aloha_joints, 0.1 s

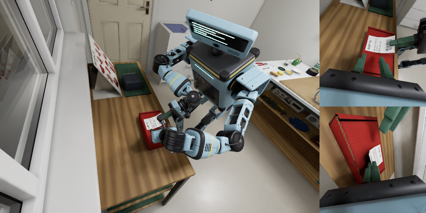R joints 119 -10 -97 91 40 -104 20, 523 107 100, 75 -17 -64, 63 -13 77, 0. L joints 97 32 -44 68 102 -95 -70, 609 176 124, -14 -71 -69, -98 20 0, 38. Torso joints 321. Base. Camera 904 501 734, -46 -54 -71, -84 52 16
[1.701, 0.553, -0.776, 1.179, 1.784, -1.665, -1.225, 0.34, 2.072, -0.177, -1.688, 1.587, 0.695, -1.818, 0.344, 0.00, 0.321, 0.000, 0.000, 0.000]

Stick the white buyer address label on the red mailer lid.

[1.700, 0.554, -0.776, 1.181, 1.784, -1.664, -1.225, 0.34, 2.055, -0.180, -1.703, 1.584, 0.682, -1.812, 0.354, 0.00, 0.321, 0.000, 0.000, 0.000]
